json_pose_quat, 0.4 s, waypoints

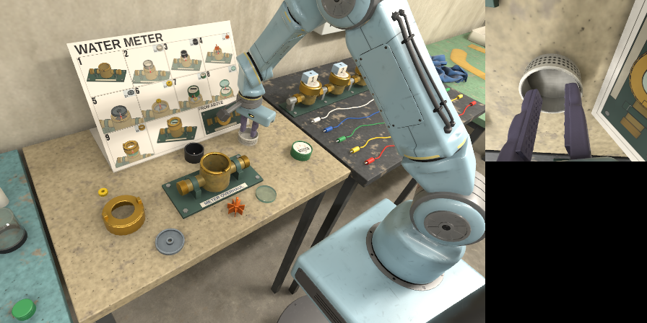R 559 82 36, 1 0 -100, 94 35 1, 24. Camera 27 544 579, 54 -48 -69, -58 -81 11
{"arm": {"position": [0.559, 0.082, 0.036], "rotation": [0.004, 0.571, 0.821, 0.002], "gripper": 0.024}}

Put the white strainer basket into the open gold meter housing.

{"arm": {"position": [0.559, 0.081, 0.024], "rotation": [0.004, 0.571, 0.821, 0.006]}}
